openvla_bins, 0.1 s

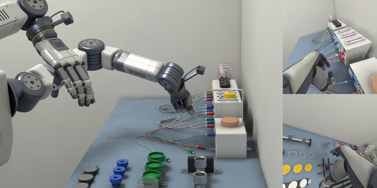R -161 5 1091, 5 97 25, 78 12 -61, 96, tips 15 -12 123, 21 106 124, 4 106 125, -13 107 122, -28 104 102. L 191 82 1713, 41 89 22, 0 24 -97, 6, tips 17 -32 107, 18 -62 108, 6 -44 74, -10 -41 66, -21 -39 59. Base. Camera 614, -5 -97 -25

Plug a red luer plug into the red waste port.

128 128 128 128 128 128 255 128 128 128 128 128 128 128 128 128 128 128 128 128 128 128 126 138 119 129 127 128 15 128 128 128 128 128 128 128 128 128 128 128 128 128 128 128 128 128 128
